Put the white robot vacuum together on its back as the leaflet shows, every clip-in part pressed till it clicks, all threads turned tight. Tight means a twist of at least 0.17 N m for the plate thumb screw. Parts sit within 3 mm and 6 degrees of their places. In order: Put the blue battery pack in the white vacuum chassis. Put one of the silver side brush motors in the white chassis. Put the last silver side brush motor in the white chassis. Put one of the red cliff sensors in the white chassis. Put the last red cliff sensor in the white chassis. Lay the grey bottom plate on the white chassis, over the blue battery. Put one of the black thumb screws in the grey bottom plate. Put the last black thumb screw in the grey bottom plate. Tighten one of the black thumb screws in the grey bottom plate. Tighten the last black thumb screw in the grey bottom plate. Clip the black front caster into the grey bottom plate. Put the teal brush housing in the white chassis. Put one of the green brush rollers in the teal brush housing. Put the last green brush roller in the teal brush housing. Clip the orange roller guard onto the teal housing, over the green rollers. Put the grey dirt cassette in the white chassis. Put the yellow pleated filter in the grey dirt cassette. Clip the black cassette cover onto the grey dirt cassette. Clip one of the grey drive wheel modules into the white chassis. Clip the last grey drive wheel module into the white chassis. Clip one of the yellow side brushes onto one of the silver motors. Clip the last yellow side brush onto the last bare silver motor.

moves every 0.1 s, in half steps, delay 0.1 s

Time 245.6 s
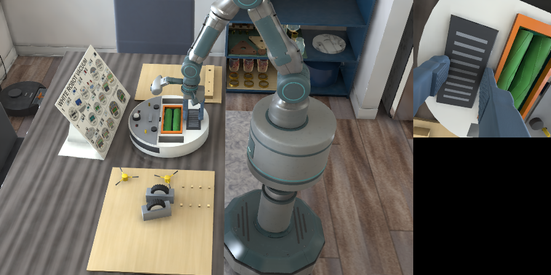C542 R488819627491600500400491498046e536674621

R495476487500494500487
R489464457500482500500
R482462425501468498500
R476472394501456498500
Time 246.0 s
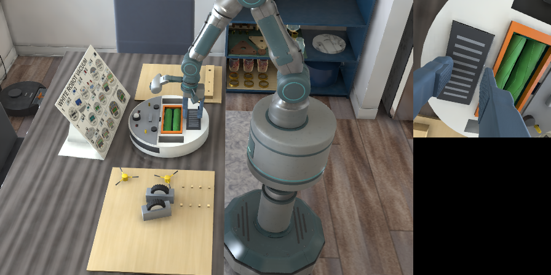C542 R487814622491600499401491490033e541672617

R472482379499448497500
R471492372500444496500
R469496371500444496500
R469498371499444497500
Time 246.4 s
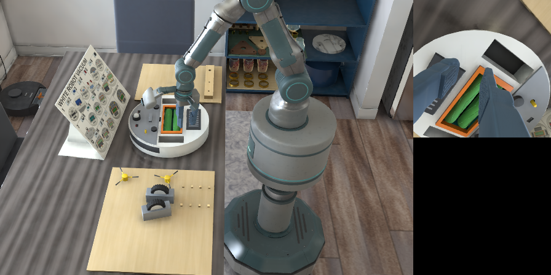C542 R483810601493600498408493461033e540672609

R469498371499444497500
R469498371499444497500
R471500372499444497500
R471500372499444497500
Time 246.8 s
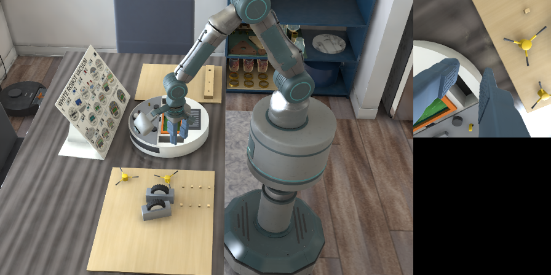C542 R476809572497600498434496425033e534677594

R469500371499444497500
R469500371499446497500
R468504373499446497500
R471510381500448500500
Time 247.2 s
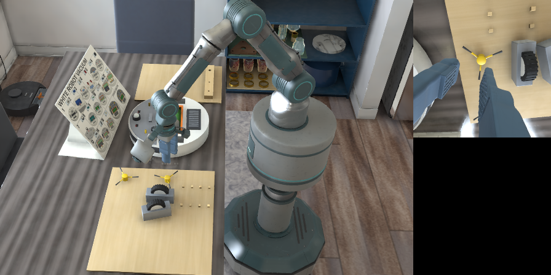C542 R472808549499600499462498408033e530683585

R473518393500452500500
R480524425500466500500
R487526457498482499500
R494520484497492501500
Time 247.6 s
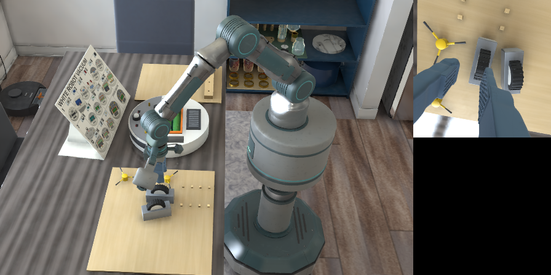C542 R467811528500600500493500400033e526692573

R495510496497498501500
hold
hold
hold
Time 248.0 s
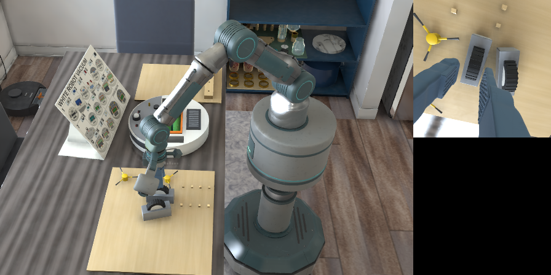C542 R466813526500600499496499400033e525694571

hold
R498502504
hold
hold
hold
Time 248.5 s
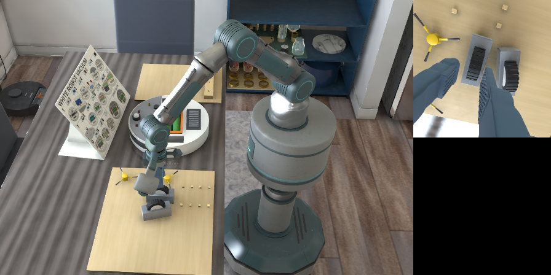C542 R467813526500600499496499400033e525694571

R497512501
R499524502
R499534502
R497536501
R497536501
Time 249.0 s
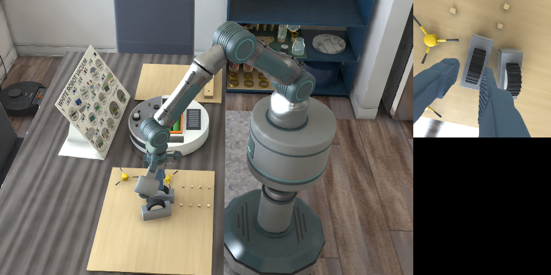C542 R467817526500600499496499400033e524695571

R497536501
R497530503
R498522504
R498512504
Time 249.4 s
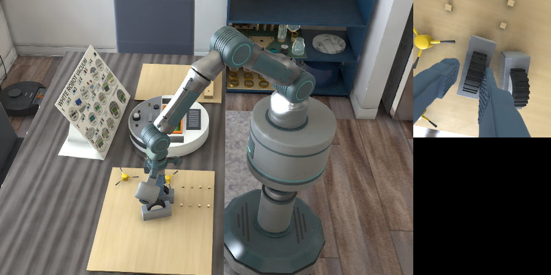C542 R467823527500600499496499400033e521699569

hold
hold
R497504503498498499467
hold
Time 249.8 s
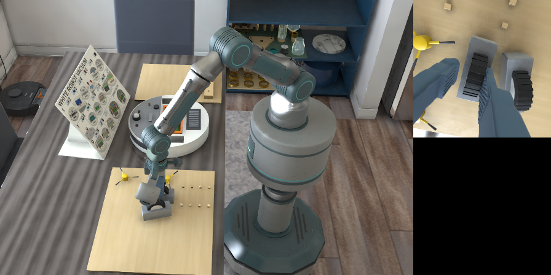C542 R467824527500600499497499400033e521699569

R497502501500500500500
hold
hold
hold
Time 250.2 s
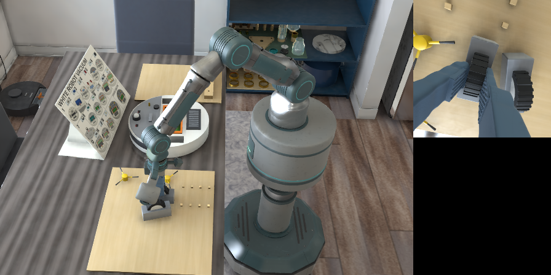C542 R467825527500600499497499400019e521699569

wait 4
R497500501
hold
hold
hold
R497488501
R497472501
R497448503
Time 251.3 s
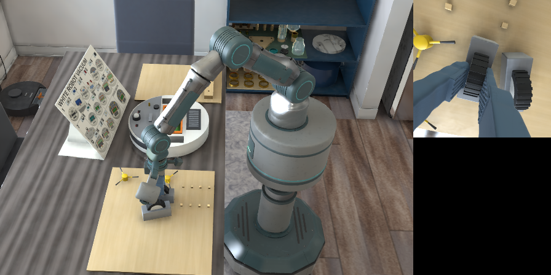C542 R467822527500600499497499400019e522697570

R497434507
R500434533
R504446563
R506460602500498500500
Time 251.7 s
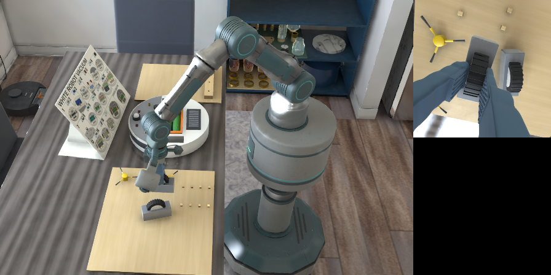C542 R467809533499600499497499400019e527689576

R508472625501496498500
R509482638
R511490639501498498500
R510494641503498499500
